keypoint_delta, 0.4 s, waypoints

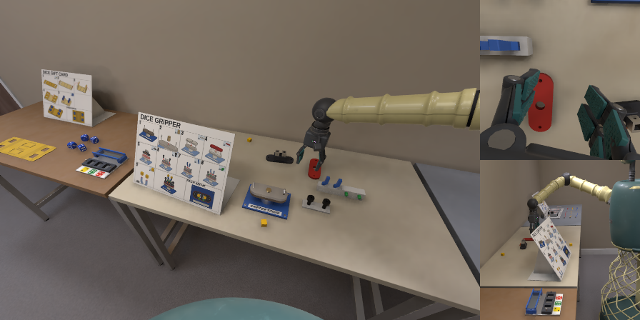R 293 524 603, -1 100 -1, -83 0 56, 67. Base. Camera 606, 0 65 76, 100 0 0

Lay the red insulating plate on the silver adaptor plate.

R554533541510500518492500483 B500500500
